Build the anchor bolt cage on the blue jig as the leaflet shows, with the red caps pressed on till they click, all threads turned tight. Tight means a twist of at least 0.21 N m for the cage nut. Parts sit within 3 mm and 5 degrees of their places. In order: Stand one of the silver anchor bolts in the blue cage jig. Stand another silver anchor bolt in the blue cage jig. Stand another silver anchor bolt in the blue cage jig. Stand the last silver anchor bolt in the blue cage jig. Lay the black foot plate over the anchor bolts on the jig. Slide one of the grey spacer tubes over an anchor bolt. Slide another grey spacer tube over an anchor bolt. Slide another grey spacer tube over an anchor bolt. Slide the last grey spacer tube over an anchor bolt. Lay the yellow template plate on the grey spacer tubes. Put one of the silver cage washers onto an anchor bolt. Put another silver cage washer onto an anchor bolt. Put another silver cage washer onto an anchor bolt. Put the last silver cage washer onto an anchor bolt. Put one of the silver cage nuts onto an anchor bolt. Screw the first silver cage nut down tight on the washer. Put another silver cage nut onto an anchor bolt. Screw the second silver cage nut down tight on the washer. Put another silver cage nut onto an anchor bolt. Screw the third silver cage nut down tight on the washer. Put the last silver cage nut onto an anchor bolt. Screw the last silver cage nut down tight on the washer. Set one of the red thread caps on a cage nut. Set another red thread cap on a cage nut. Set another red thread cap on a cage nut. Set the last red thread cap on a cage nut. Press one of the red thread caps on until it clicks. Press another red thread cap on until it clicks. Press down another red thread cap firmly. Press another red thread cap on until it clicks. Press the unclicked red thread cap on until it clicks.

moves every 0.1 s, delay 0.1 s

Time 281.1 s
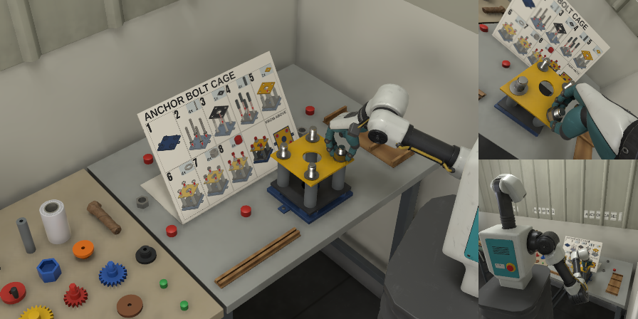C541 R558770570499600499445500583022t512529624i526565625m506566625r490540561l479539555e635746507

R499498499501561499500t508526490i496484494m499487494r500500497l500500498
R499498499500562498500t511523492i496487495m499488495l500500498
R500497499500562499500t513521493i497488496m500489496r500501497l500500498
R499497499500554499500m500491496l500501498
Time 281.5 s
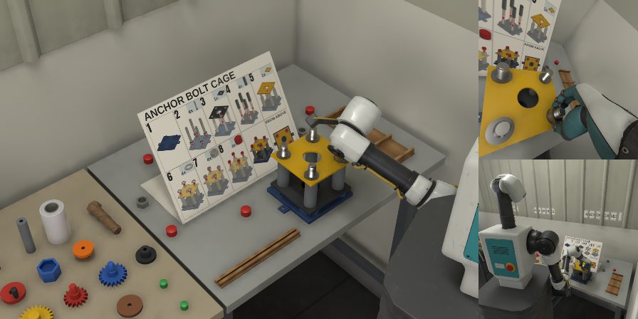C541 R558770570499600499512501599021t508529623i525565625m505566624r490540559l479539553e615750497

R499497499501534499500t516520494m500491497
Rt519519494r500501499l500501499
R500497499500504499500t521519494l500501499
Rt521518494r499501499
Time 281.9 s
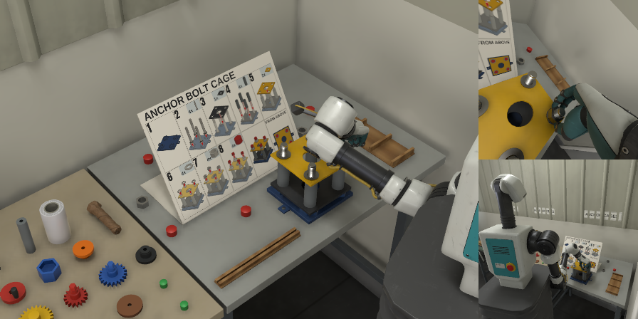C541 R558770570500600501549499587020t505530623i526565625m506566625r490541557l478541551e602747497

Rt520518495r499501499l500501500
Rt516515496i496489497m500493497
Rt507506499i498496499m500497499
Rt499500500i500501500m500501500r501499500l500499500
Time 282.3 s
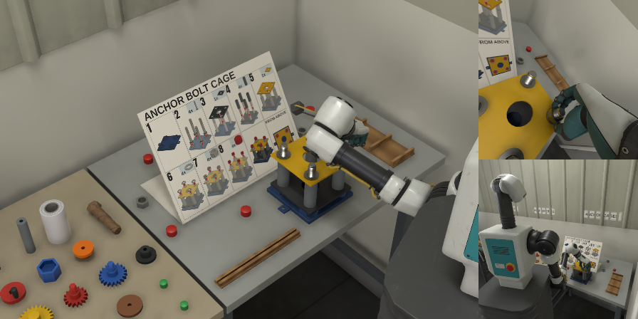C541 R558770570501600500550500587021t506529623i526565625m506566625r490542556l478542551e602747497

Rt500498500i500502500m500503500
R499497499t501496500i500504500m500505500
Rt505486501i500512500m500513500r500499502l501499503
Rt509485501i498512499m500510500r500499506
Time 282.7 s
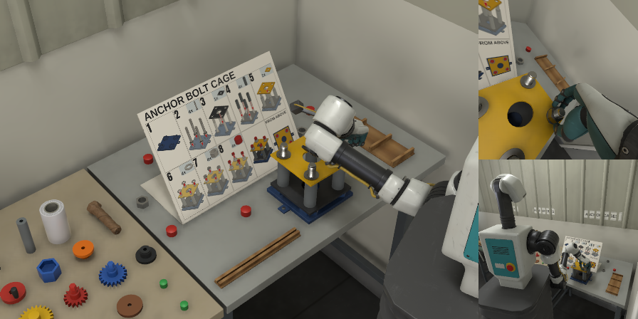C541 R557769570500600500550500586035t506523623i526572626m506573625r491541557l478540552e601747497

Rt508491501i498507500r499499505l501499506
Rt505499500i498501500m501501500
Rr500500502l500499504
Rt501501500r500500502l500500502
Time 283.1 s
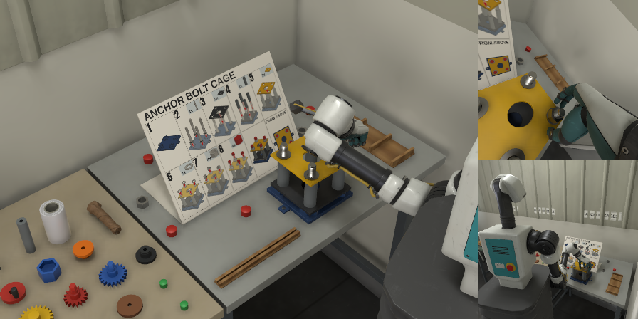C541 R557769570500600500550500586049t514514624i524579625m506579625r490540562l479539557e601747497

Rr500500502l500500502
R500498499r500500502
R500491499r500500502
R500483499
R500476499500498500500
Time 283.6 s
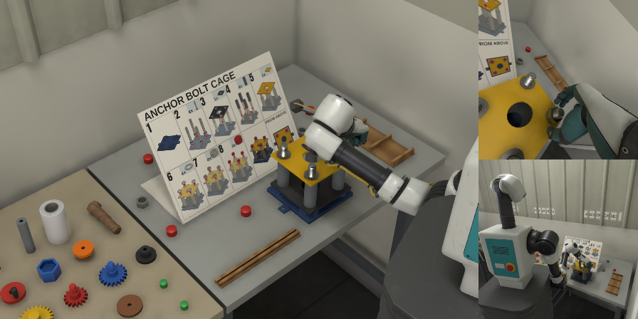C541 R557767570500600500550500586049t515515624i524578625m507579625r490540565l478539560e601747498

R500473499500495500500
R500471500500491500500
R500469501500486500500
R500469505500482500500
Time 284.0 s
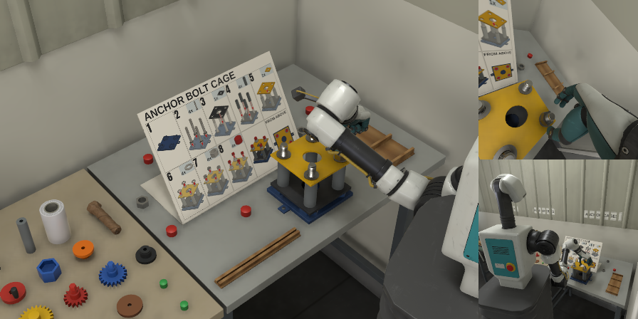C541 R557758570500600500543500590049t515515624i524578625m507579625r490540566l478539560e600746499

R500469509500481500500
R499477517500481500500
R499486524500480500500
R499500527500480500500
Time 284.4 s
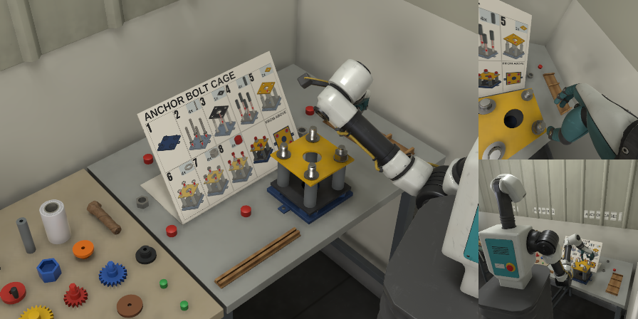C541 R557748575500600500519500598049t515515624i524578625m507579625r490540566l478539560e602745506

R499511526500481500500
R499520522500481500500
R499523518500481501500
R499523514500482501500
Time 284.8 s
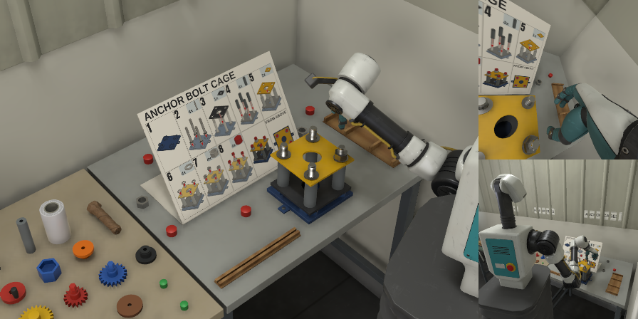C541 R557753585501600500493501600049t515515624i524578625m507579625r490540566l478539560e612743516

R500520510501485501500
R500516507501489500500
R500512505501492500500
R499506502500495500500
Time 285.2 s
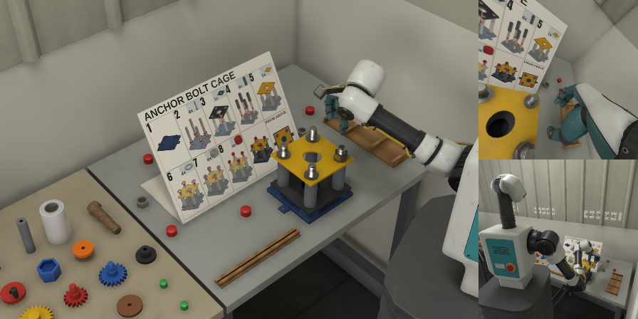C541 R557761590501600500473500596049t515515624i524578625m507579625r490540566l478539560e622742519

hold
R500499499
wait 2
B500499501
B499494504
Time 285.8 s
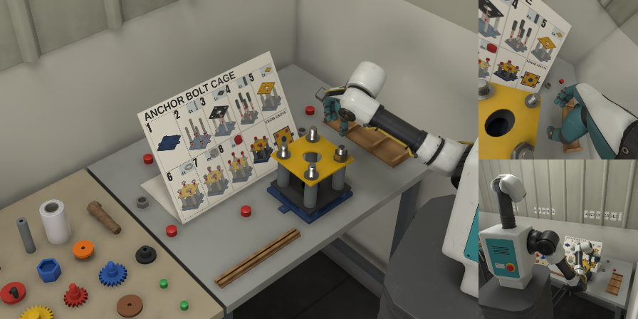C541 R557762590500600500471500596049t515515624i524578625m507579625r490540566l478539560e623741520

B498487510
B496479517
B495472523
B494466527
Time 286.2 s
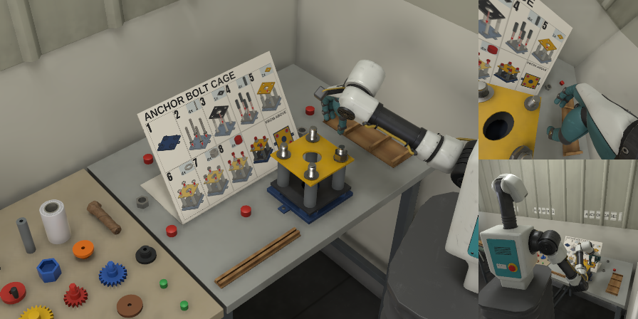C541 R555762593501600500468500595049t515515624i524578625m507579625r490540566l478539560e625741527

B493461530
B492458533
B492456535
B493456535
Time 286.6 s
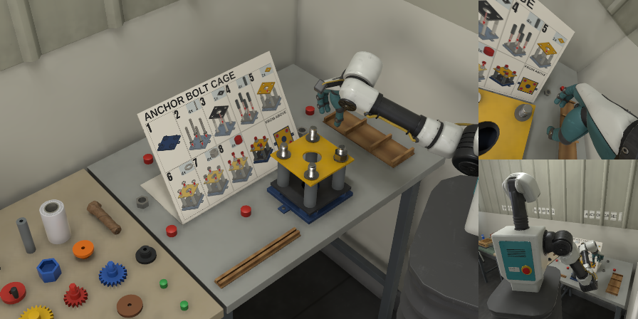C541 R553762602500600500459500591049t515515624i524578625m507579625r490540566l478539560e628741542

B493457535
B493459533
B494463530
B495468525
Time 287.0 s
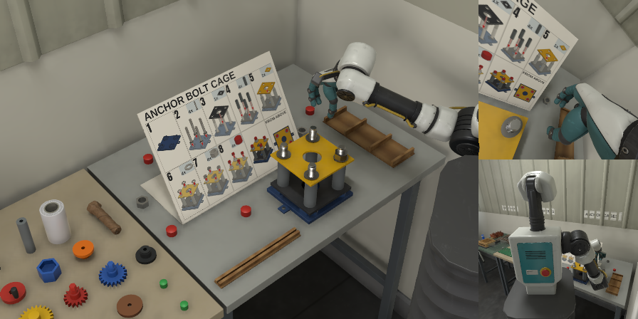C541 R549762610500600500450500587049t515515624i524578625m507579625r490540566l478539560e629742558

B495474521
B496481515
B498488510
hold
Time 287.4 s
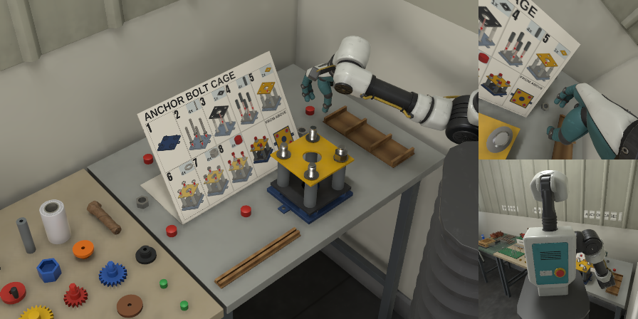C541 R546762614501600500446501584049t515515624i524578625m507579625r490540566l478539560e629742564

hold
hold
hold
hold
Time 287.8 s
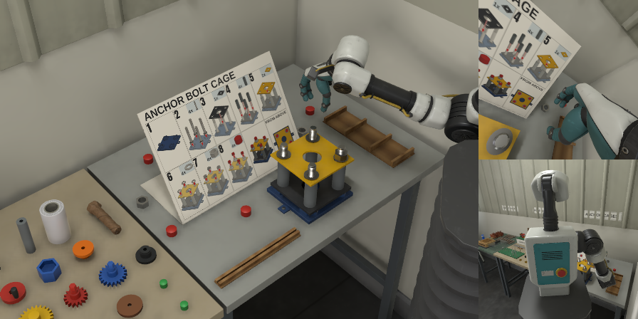C541 R545762614501600500445500584049t515515624i524578625m507579625r490540566l478539560e629742565

R501499501
hold
hold
hold
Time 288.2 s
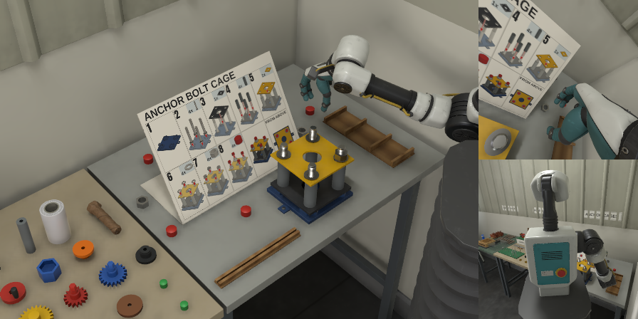C541 R546762615501600500445500584049t515515624i524578625m507579625r490540566l478539560e629741566

hold
R500498498
R500498498
R500498498
hold
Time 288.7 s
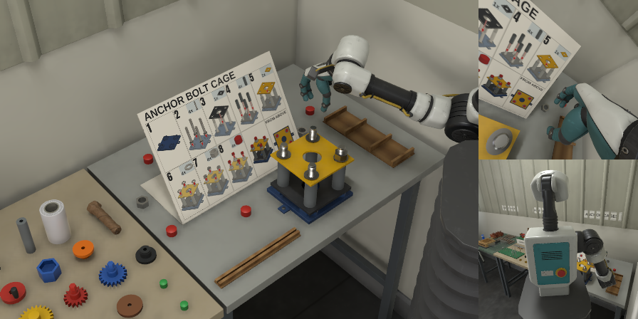C541 R545762614501600500445500584049t515515624i524578625m507579625r490540566l478539560e629742566

hold
R498495504500497500500
R497493510500493500500
R495493518500489500500
R493497523500486500500
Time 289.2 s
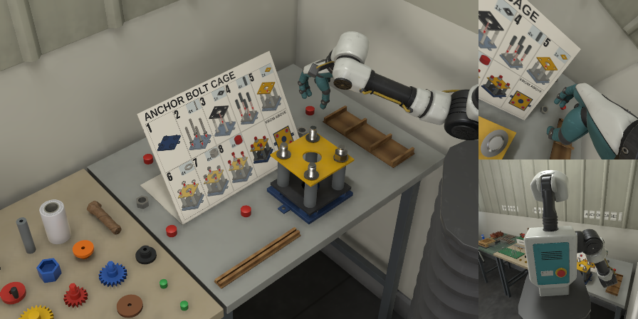C541 R545761617501600500441501581049t515515624i524578625m507579625r490540566l478539560e629740568

R492506524500484501500
R493517523500482501500
R495526518500481501500
R496531514500480501500
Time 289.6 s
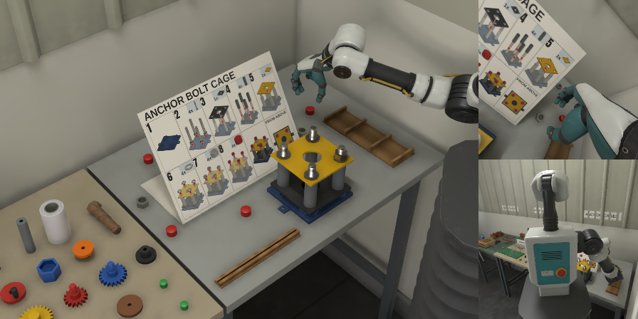C541 R541766627500600500422501563049t515515624i524578625m507579625r490540566l478539560e632734577

R497534510500480500500
R497535508500480500500
R497534506500481501500
R498533505500481501500
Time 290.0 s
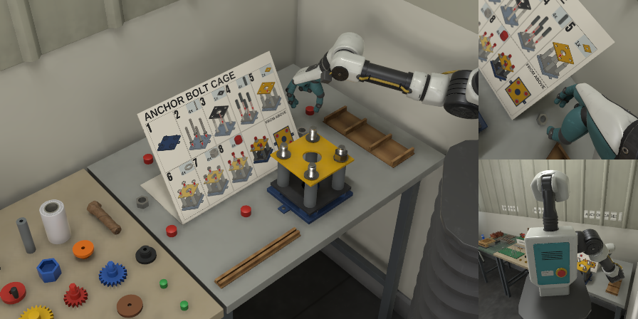C541 R540780631500600499409501541049t515515624i524578625m507579625r490540566l478539560e630733579

R499530505501483501500
R499525504501485501500
R499519502500489500500
R499512501500492500500
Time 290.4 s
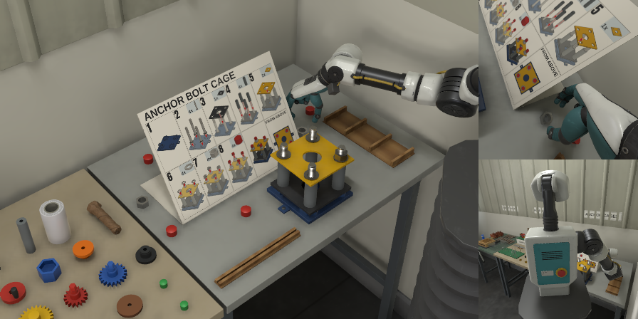C541 R540790633500600500403500523049t515515624i524578625m507579625r490540566l478539560e626732579

R500506500
hold
R501499499
hold
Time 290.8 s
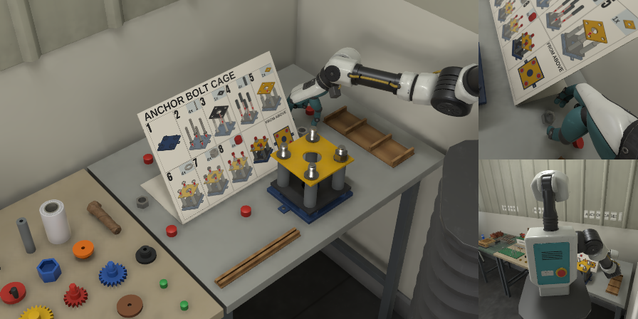C541 R539793633500600499402500518049t515515624i524578625m507579625r490540566l478539560e623732579

R500498499500499500500
hold
hold
hold
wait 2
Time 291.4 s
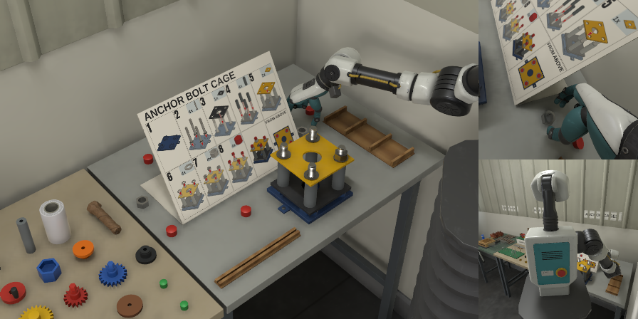C541 R539793633500600499401500517049t515515624i524578625m507579625r490540566l478539560e623731579

R501497499
hold
hold
R501498499
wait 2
R501505499500501500500
